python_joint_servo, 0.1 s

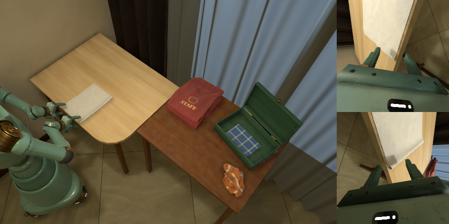R joints 31 25 -88 98 3 -87 31, 401 -81 29, 77 0 -64, 64 0 77, 67. L joints 26 24 -81 98 0 -85 24, 400 80 29, 76 0 -65, -65 0 -76, 67. Torso joints 419. Base. Camera 92 -1134 1615, 41 34 -84, 66 -75 2
right.servo_j([0.550, 0.438, -1.540, 1.711, 0.054, -1.527, 0.537])
right.gripper.move(0.067)
left.servo_j([0.446, 0.425, -1.408, 1.712, -0.008, -1.482, 0.417])
left.gripper.move(0.067)
torso.move(0.419)
base.move(0.000, 0.000, 0.000)

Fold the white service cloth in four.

right.servo_j([0.543, 0.421, -1.552, 1.658, 0.025, -1.491, 0.551])
left.servo_j([0.449, 0.413, -1.418, 1.659, -0.033, -1.441, 0.428])
